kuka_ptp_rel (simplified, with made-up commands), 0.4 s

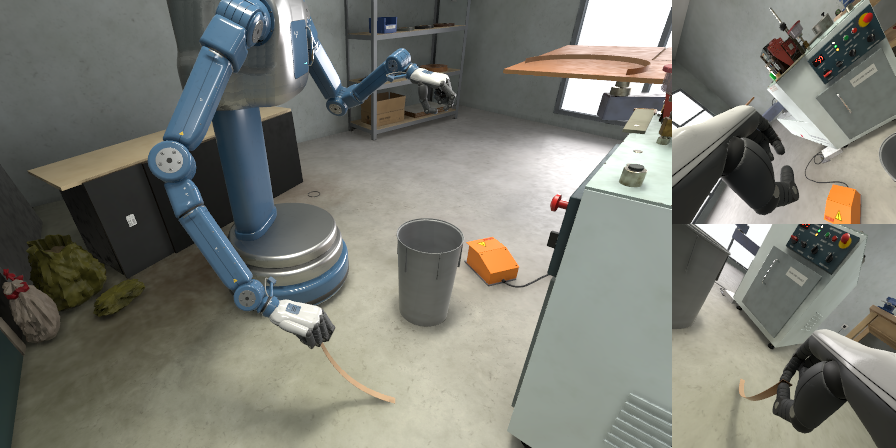R joints -26 41 -9 61 12 24 31, 365 -653 293, 34 0 -94, 94 0 34, 0, tips 25 56 154, 27 73 156, 9 64 89, -14 61 80, -31 60 72. L joints 14 29 -21 126 19 -68 13, 696 167 801, 36 -5 -93, -86 37 -35, 11, tips 25 -43 155, 25 -90 157, 9 -62 105, -14 -57 94, -30 -56 84. Torso joints 275. Camera 634 -1420 1204, -21 83 -51, 97 22 -5

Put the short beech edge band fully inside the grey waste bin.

R: PTP_REL {A1 -0.15, A2 0.06, A3 0.17, A4 0.32, A5 -0.08, A6 -0.20, A7 0.08}
L: PTP_REL {A1 -0.08, A2 0.04, A3 0.05, A4 0.04, A5 0.02, A6 0.04, A7 -0.02}
SET_torso({t1 36.4})
